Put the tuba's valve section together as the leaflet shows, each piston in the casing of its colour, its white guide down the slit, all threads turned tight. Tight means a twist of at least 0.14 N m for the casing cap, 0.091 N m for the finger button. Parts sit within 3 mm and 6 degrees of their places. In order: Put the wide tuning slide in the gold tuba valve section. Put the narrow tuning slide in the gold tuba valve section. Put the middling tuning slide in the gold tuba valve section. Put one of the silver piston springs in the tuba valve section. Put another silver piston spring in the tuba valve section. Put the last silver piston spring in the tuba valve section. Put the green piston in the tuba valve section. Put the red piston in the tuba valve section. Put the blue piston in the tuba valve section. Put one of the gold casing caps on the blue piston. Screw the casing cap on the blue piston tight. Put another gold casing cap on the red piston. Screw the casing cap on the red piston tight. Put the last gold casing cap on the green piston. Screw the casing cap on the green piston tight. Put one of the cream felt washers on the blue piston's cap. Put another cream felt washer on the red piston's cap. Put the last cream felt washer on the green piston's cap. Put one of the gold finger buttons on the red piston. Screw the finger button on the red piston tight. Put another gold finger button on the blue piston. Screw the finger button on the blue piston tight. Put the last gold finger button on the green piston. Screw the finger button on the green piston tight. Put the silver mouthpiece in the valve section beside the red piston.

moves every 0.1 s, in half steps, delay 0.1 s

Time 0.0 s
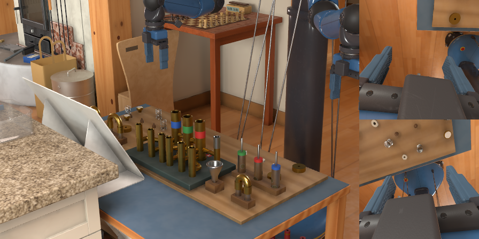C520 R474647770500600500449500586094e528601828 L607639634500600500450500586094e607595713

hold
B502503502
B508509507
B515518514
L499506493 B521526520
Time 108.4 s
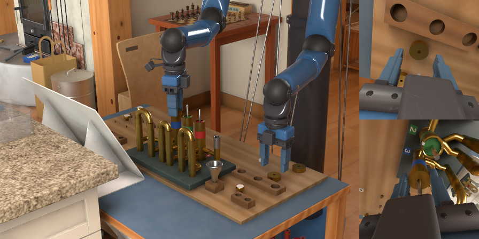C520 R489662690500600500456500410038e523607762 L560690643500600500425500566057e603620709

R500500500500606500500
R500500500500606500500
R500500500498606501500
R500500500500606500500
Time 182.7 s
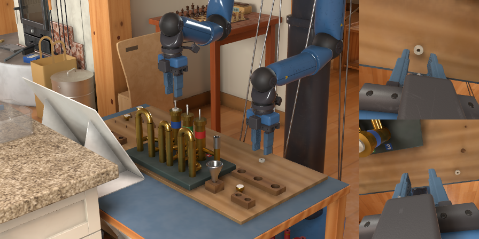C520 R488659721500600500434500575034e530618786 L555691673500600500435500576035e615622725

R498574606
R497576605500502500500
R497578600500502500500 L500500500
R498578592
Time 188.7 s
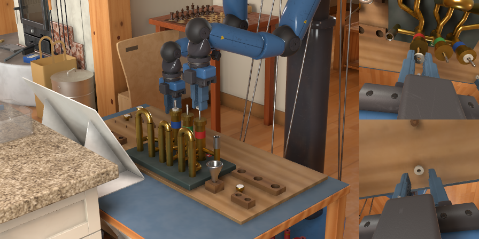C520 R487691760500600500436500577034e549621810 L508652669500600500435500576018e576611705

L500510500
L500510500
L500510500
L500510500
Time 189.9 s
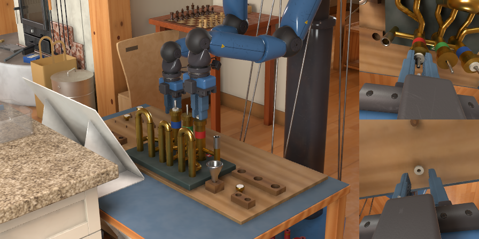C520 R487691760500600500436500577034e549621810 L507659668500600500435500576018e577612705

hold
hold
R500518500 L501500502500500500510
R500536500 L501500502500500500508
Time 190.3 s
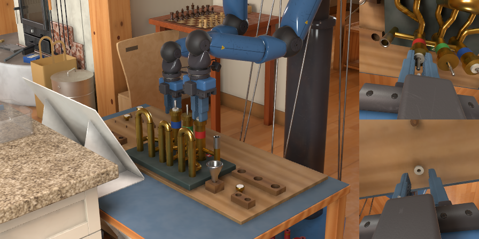C520 R487691760499600500436500577034e549621810 L507660668500600500435500576018e577612705

R500536500
R500524500500500500479
R502512499
hold
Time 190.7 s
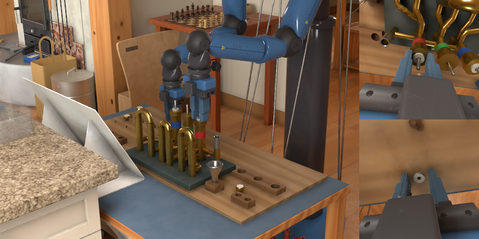C520 R487698760500600500436500577034e547622810 L507660669500600500435500576026e578612705

R501500502
hold
hold
L500494500
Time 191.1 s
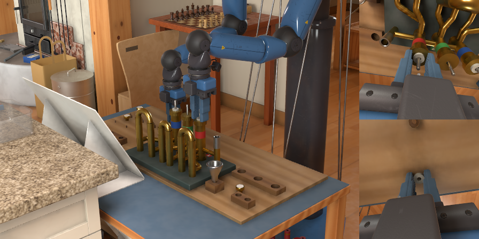C520 R487698760500600500436500577018e548622810 L508660669500600500435500576026e578612705

L500474500
L502452496
L518442483500498500500
L536450467500498500515
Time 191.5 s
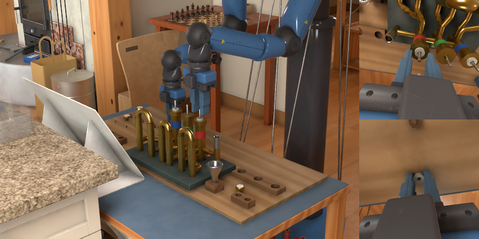C520 R487698760500600500436500577018e548622810 L508653668500600500435500576026e577612705

L555496442500496500500
L569542426
L571570419500496500500
L564580419500494500500
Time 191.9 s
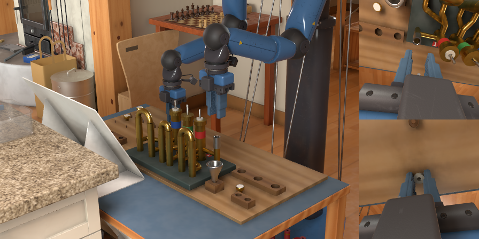C520 R487698761500600500436500577018e548622810 L521655654500600500433500574026e582613702

L554586421
L544590421499496498500
L533592419497494499500
L519590420
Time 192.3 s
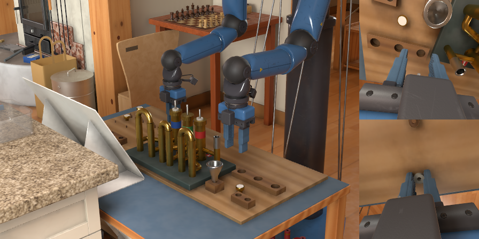C520 R487698761500600500436500577018e548622810 L532675637500600501430500571041e587613696

L503572436498498501500
L490548456498498501500
L490522478
L496504493
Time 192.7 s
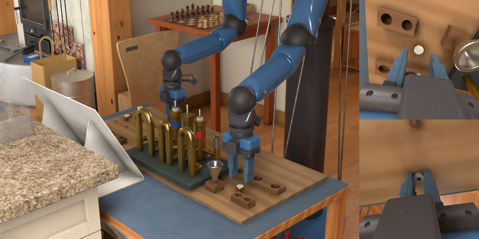C520 R487698760500600500436500577018e548622810 L533689624500600501429499570041e581606684

hold
hold
hold
R502474484
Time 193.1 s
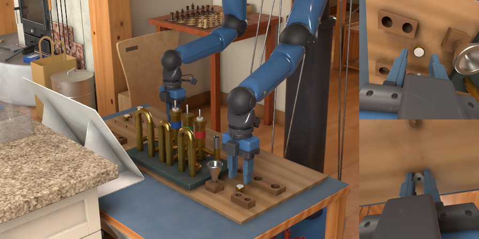C520 R487698761500600500436500577018e548622810 L533689624500600500429500570041e581605683

R504446466
R508428440
R512420416
R513418403
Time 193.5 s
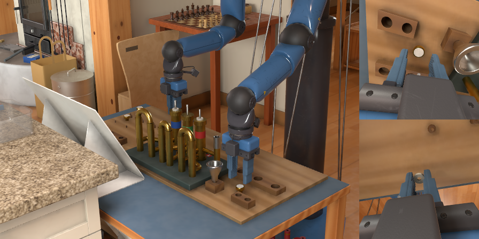C520 R488686751499600500436499577018e546622808 L533689624500600500429500570041e581605683

R514420397
R514422397
R514424395
R515428392
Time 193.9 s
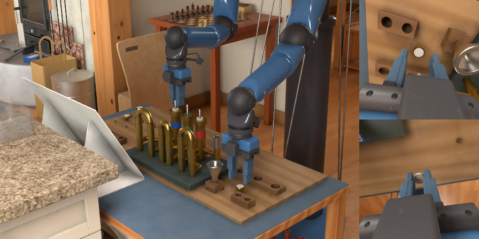C520 R491668728499600500436499577018e537621796 L533689624500600500429500570041e581605683

R515430392
R516434389
R516440386
R517454384
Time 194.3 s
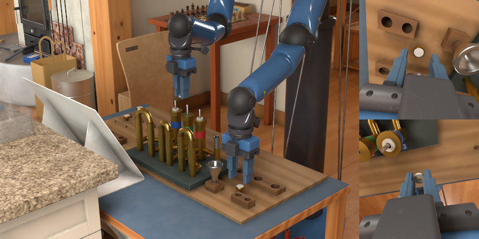C520 R495654704500600500436499577018e529615776 L533689624500600500429500570041e581605683

R516468386
R513490410
R508510440
R503512472
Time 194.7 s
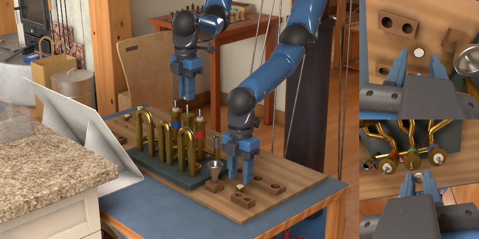C520 R498649682500600501436499577018e526604756 L533689624500600500429500570041e581605683

hold
hold
hold
hold
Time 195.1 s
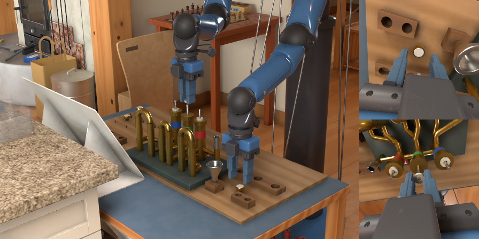C520 R499650680500600500436500577018e525603754 L533689624500600500429500570041e581605683

hold
R499502498
R499504498
R499506498
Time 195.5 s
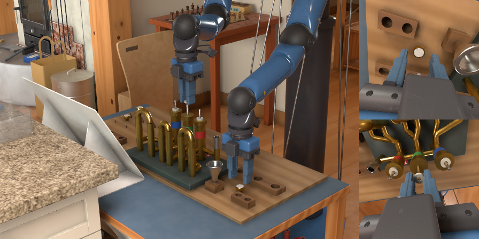C520 R498650679500600500436500577018e525602754 L533689624500600500429500570041e581605683

R500510500
R500510500
R500510500
R500510500
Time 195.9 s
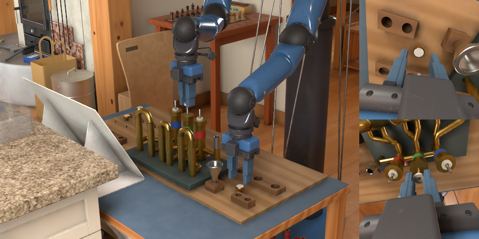C520 R498652679500600500436500577018e525602754 L533689624500600500429500570041e581605683

R501512502
R501512502
R500510500
R500510500
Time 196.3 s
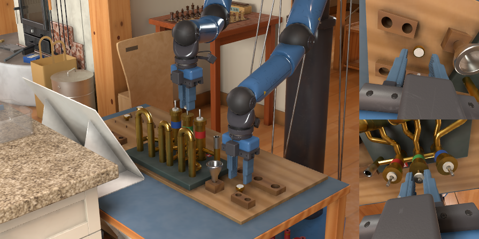C520 R498655679500600500436500577018e525603754 L533689624500600500429500570041e581605683

R500510500
R500510500
R500510500
R501510502
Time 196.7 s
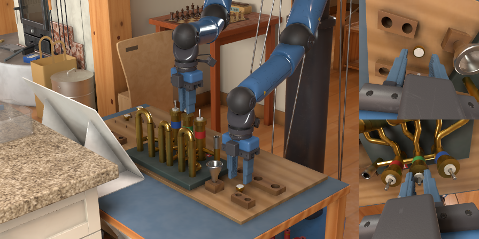C520 R498657679500600500436500577018e525603754 L533689624500600500429500570041e581605683

R501510502
R500510500
R500506500
R500502500
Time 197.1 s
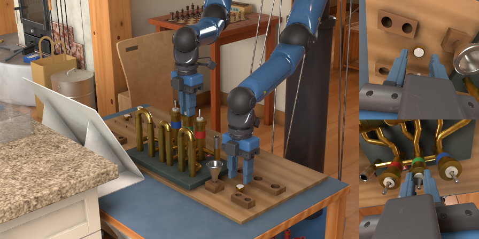C520 R498660679500600500436500577018e525603754 L533689624500600500429500570041e581605683

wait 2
R500500500500500500510 L501520502
R500500500500500500507 L501540502
L500540500
L499528498500500500460
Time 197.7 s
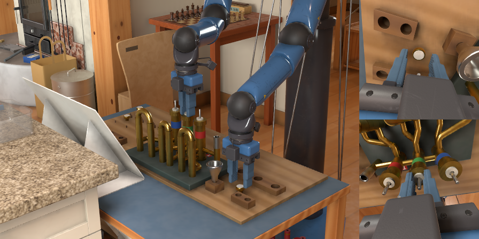C520 R498660679500600500436500577018e525603754 L533693624500600500429500570041e579604682

L500514500
hold
hold
hold
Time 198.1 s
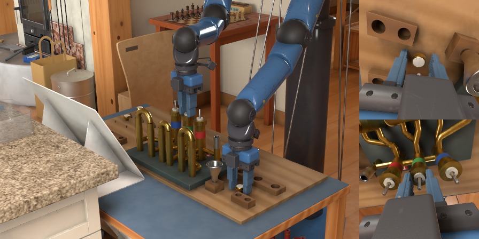C520 R498660679500600500436500577025e525603754 L533697624500600500429500570041e577601679

hold
R501496502
R501478502
R499454503
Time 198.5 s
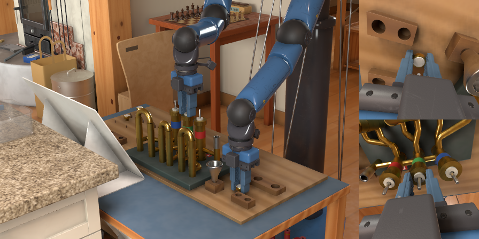C520 R498660679500600500436500577025e525603755 L533697624500600500429500570024e577601680

R490440514
R480440532500500500515
R463462563
R445488591502498499500
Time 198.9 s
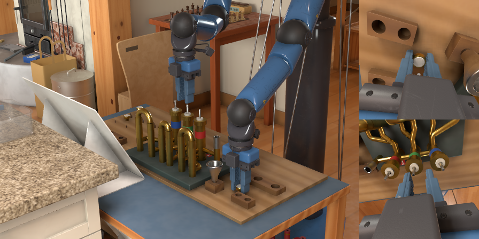C520 R496648683500600500436500577025e525604756 L533697624500600500429500570024e577601680

R438510603502496499500
R437522604
R438530603500498500500
R442534601501498502500
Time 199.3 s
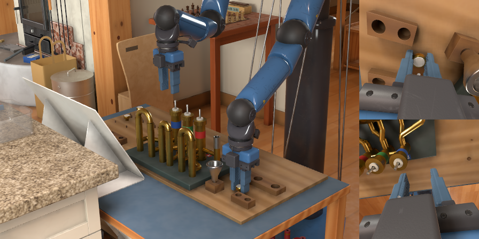C520 R483649704500600500435500576040e522611770 L533697624500600500429500570024e577601680

R442536598501496502500
R442540598
R442544598502498499500
R443546595503498501500
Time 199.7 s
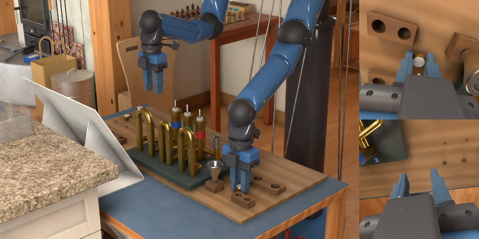C520 R470657725500600499433501574040e523616783 L533697624500600500429500570024e577601680

R444550592501496502500
R445554591
R447558590501498502500
R449562589501498502500
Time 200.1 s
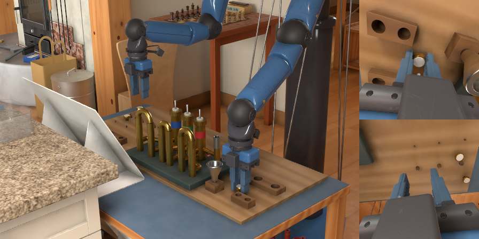C520 R457668746500600500431500573040e522618792 L533697624500600500429500570024e577601680

R451566582
R455568573501498502500
R467560555
R480544535
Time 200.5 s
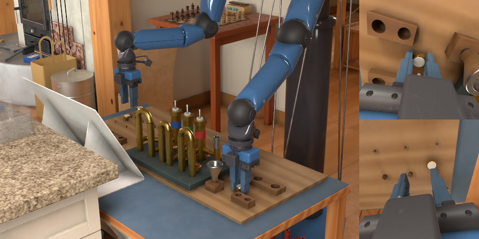C520 R446682764500600500430500572040e519618796 L533697624500600500429500570024e577601680

R488522515
hold
R500498500500500500500
hold
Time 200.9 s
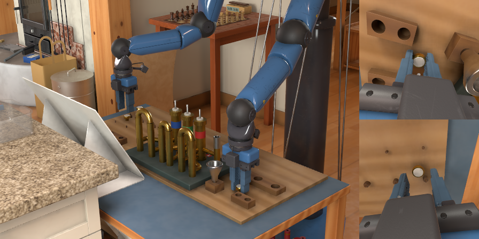C520 R443688769500600500430500571040e518617797 L533697624500600500429500570024e577601680

L500494500500498500500
L500470500500490500500
L499442503500476500500
L496412508500446500500
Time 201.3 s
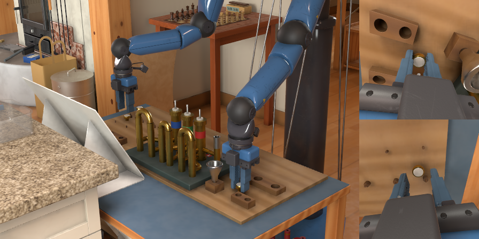C520 R443688769500600500430500571040e517617797 L533694624500600500426500568024e579603681

L493394514502416499500
L488392525502402499500
L483400533502396499500
L477412541503394501500
